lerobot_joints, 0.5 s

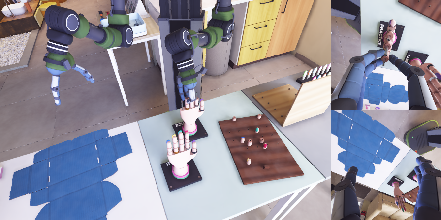R joints 3 14 115 -11 -91 -167, 565 -269 353, 0 0 -100, -94 35 0, 126, tips 0 -75 146, 12 74 147, -12 74 147. L joints -24 -6 118 -30 -93 -126, 420 120 227, -8 -5 -100, 79 61 -10, 8, tips 0 14 145, 12 -10 147, -12 -11 147. Torso joints 800. Base. Camera 1031 237 792, -67 -24 -71, -24 97 -10
{"right_j1.pos": 3.2, "right_j2.pos": 14.3, "right_j3.pos": 115.2, "right_j4.pos": -11.1, "right_j5.pos": -90.9, "right_j6.pos": -167.0, "right_grip.pos": 100, "right_thumb_x.pos": 0.0, "right_thumb_y.pos": -74.9, "right_thumb_z.pos": 145.6, "right_index_x.pos": 11.5, "right_index_y.pos": 73.6, "right_index_z.pos": 146.7, "right_middle_x.pos": -11.5, "right_middle_y.pos": 73.6, "right_middle_z.pos": 146.7, "left_j1.pos": -23.7, "left_j2.pos": -6.3, "left_j3.pos": 118.0, "left_j4.pos": -30.0, "left_j5.pos": -93.3, "left_j6.pos": -125.5, "left_grip.pos": 6, "left_thumb_x.pos": 0.0, "left_thumb_y.pos": 14.2, "left_thumb_z.pos": 145.2, "left_index_x.pos": 11.5, "left_index_y.pos": -10.4, "left_index_z.pos": 146.9, "left_middle_x.pos": -11.5, "left_middle_y.pos": -10.8, "left_middle_z.pos": 146.6, "t1.pos": 800.4, "forward.pos": 0.0, "left.pos": 0.0, "turn_left.pos": 0.0}

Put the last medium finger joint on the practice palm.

{"right_j1.pos": 3.2, "right_j2.pos": 14.3, "right_j3.pos": 115.2, "right_j4.pos": -11.1, "right_j5.pos": -91.0, "right_j6.pos": -167.0, "right_grip.pos": 100, "right_thumb_x.pos": 0.0, "right_thumb_y.pos": -74.8, "right_thumb_z.pos": 145.6, "right_index_x.pos": 11.5, "right_index_y.pos": 73.6, "right_index_z.pos": 146.8, "right_middle_x.pos": -11.5, "right_middle_y.pos": 73.6, "right_middle_z.pos": 146.8, "left_j1.pos": -23.2, "left_j2.pos": -4.9, "left_j3.pos": 121.7, "left_j4.pos": -30.3, "left_j5.pos": -97.9, "left_j6.pos": -128.0, "left_grip.pos": 27, "left_thumb_x.pos": 0.0, "left_thumb_y.pos": 26.0, "left_thumb_z.pos": 145.2, "left_index_x.pos": 11.5, "left_index_y.pos": -25.6, "left_index_z.pos": 146.9, "left_middle_x.pos": -11.5, "left_middle_y.pos": -25.1, "left_middle_z.pos": 146.5, "t1.pos": 800.4, "forward.pos": 0.0, "left.pos": -0.1, "turn_left.pos": 0.0}
